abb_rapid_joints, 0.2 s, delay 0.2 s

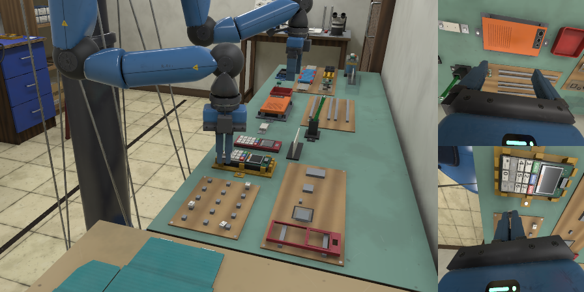R joints -17 -12 109 0 -97 87, 349 -137 51, 0 -1 -100, 94 33 0, 8. L joints 27 4 109 0 -112 -27, 407 383 137, 0 0 -100, 0 100 0, 94. Torso joints 775. Base. Camera 608 -871 440, -31 85 -42, 93 35 2
T_ROB_R: MoveAbsJ [-16.6,-12.1,109.1,-0.3,-96.9,87.1], vmax, fine, tool0;
T_ROB_R: g_MoveTo 8.5;
T_ROB_L: MoveAbsJ [27.0,3.6,108.5,-0.1,-112.1,-27.1], vmax, fine, tool0;
T_ROB_L: g_MoveTo 94.0;
Set_torso [774.6];
Set_base [0.0,0.0,0.0];

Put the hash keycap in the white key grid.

T_ROB_R: MoveAbsJ [-26.1,-12.1,108.2,-0.1,-96.2,112.5], vmax, fine, tool0;
T_ROB_R: g_MoveTo 0.5;
Set_base [-0.1,-0.1,0.0];
